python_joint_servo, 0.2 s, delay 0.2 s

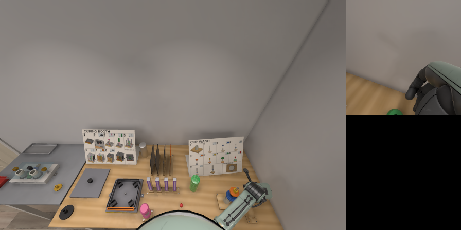R joints 48 10 88 -8 -57 45, 498 -448 116, 37 4 -93, 10 -99 0, 31, tips 21 22 131, 22 91 132, 8 52 90, -13 48 80. Torso joints 751. Head 9 40. Camera 114 13 979, 76 12 -64, 16 -99 0
arm.servo_j([0.836, 0.178, 1.541, -0.143, -0.997, 0.793])
arm.gripper.move(0.031)
arm.move_thumb(0.021, 0.022, 0.131)
arm.move_index(0.022, 0.091, 0.132)
arm.move_middle(0.008, 0.052, 0.090)
arm.move_ring(-0.013, 0.048, 0.080)
torso.move(0.751)
head.move(0.158, 0.698)

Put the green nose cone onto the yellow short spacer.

arm.servo_j([0.918, 0.294, 1.185, 0.011, -0.751, 0.540])
arm.move_ring(-0.013, 0.049, 0.080)
